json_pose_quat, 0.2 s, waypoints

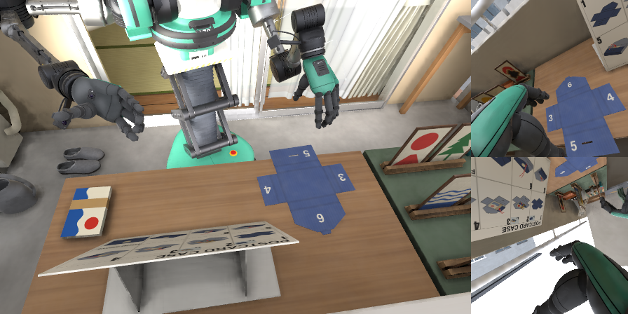R 569 -351 374, 92 -11 38, 28 85 -45, 96, tips 15 -12 123, 21 106 124, 4 106 125, -13 107 122, -28 104 102. L 562 135 226, 0 0 -100, -100 0 0, 96, tips 15 12 123, 21 -106 124, 4 -106 125, -13 -107 122, -28 -104 102. Base. Camera 952 -273 695, -55 27 -79, 42 91 2
{"right": {"position": [0.569, -0.351, 0.374], "rotation": [0.790, -0.110, 0.547, -0.255], "gripper": 0.096, "thumb": [0.015, -0.012, 0.123], "index": [0.021, 0.106, 0.124], "middle": [0.004, 0.106, 0.125], "ring": [-0.013, 0.107, 0.122], "little": [-0.028, 0.104, 0.102]}, "left": {"position": [0.562, 0.135, 0.226], "rotation": [0.000, 0.707, -0.707, 0.000], "gripper": 0.096, "thumb": [0.015, 0.012, 0.123], "index": [0.021, -0.106, 0.124], "middle": [0.004, -0.106, 0.125], "ring": [-0.013, -0.107, 0.122], "little": [-0.028, -0.104, 0.102]}, "base": [0.000, 0.000, 0.000]}

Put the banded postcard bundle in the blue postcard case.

{"right": {"position": [0.563, -0.379, 0.313], "rotation": [0.678, -0.062, 0.696, -0.226]}, "left": {"position": [0.561, 0.135, 0.226]}}
